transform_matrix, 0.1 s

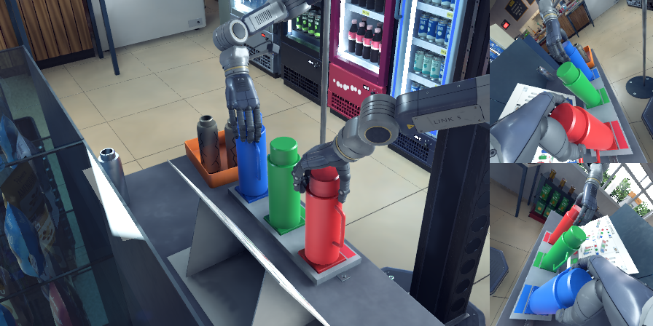R 472 -190 210, 0 0 -100, 25 97 0, 69, tips 15 3 125, 21 87 125, 3 86 125, -12 81 122, -28 83 109. L 457 112 210, 0 0 -100, -36 93 0, 68, tips 15 -7 124, 21 -90 125, 4 -90 125, -12 -85 121, -27 -86 109. Base. Camera 956 800 844, -35 -75 -55, -89 46 -6
right matrix: -0.967 0.253 0.001 0.472 0.253 0.967 0.000 -0.190 -0.001 0.000 -1.000 0.210; gripper: 0.069; thumb: 0.015 0.003 0.125; index: 0.021 0.087 0.125; middle: 0.003 0.086 0.125; ring: -0.012 0.081 0.122; little: -0.028 0.083 0.109
left matrix: -0.933 -0.359 -0.001 0.457 -0.359 0.933 0.004 0.112 0.000 0.004 -1.000 0.210; gripper: 0.068; thumb: 0.015 -0.007 0.124; index: 0.021 -0.090 0.125; middle: 0.004 -0.090 0.125; ring: -0.012 -0.085 0.121; little: -0.027 -0.086 0.109
base: 0.000 0.000 0.000

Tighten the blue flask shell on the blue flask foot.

right matrix: -0.873 0.487 0.000 0.471 0.487 0.873 -0.004 -0.189 -0.002 -0.004 -1.000 0.209; gripper: 0.054; thumb: 0.018 0.028 0.124; index: 0.021 0.072 0.124; middle: 0.004 0.078 0.124
left matrix: -0.993 -0.118 -0.001 0.456 -0.118 0.993 0.004 0.110 0.001 0.004 -1.000 0.209; gripper: 0.054; thumb: 0.016 -0.032 0.122; index: 0.021 -0.074 0.124; middle: 0.005 -0.081 0.124; ring: -0.012 -0.084 0.121
